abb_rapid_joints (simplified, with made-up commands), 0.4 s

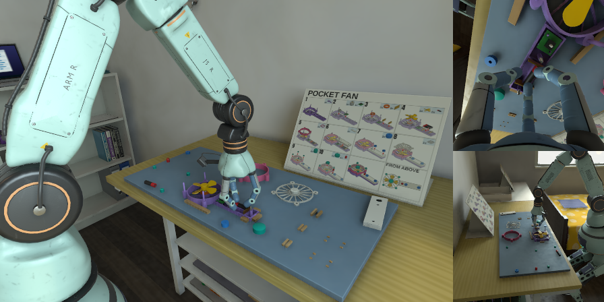R joints 12 12 123 5 33 -14, 363 -78 45, 1 0 -100, 100 -2 1, 24, tips 0 -21 147, 17 9 146, -18 9 146. Torso joints 147. Base. Camera -111 -498 441, 67 64 -37, 67 -74 -6
MoveAbsJ [11.8,12.0,123.1,4.6,33.2,-14.4], v10, fine, tool0;
g_MoveTo 24.4;
Set_thumb [0.0,-20.7,146.6];
Set_index [17.3,9.2,145.8];
Set_middle [-17.9,9.3,145.8];
Set_torso [147.2];
Set_base [0.0,0.0,0.0];

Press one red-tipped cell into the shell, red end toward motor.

MoveAbsJ [11.7,12.0,122.8,4.1,34.0,-13.9], v10, fine, tool0;
g_MoveTo 27.8;
Set_thumb [0.0,-20.9,146.9];
Set_index [17.3,13.2,148.8];
Set_middle [-18.6,12.8,147.7];
Set_base [0.1,0.0,0.0];
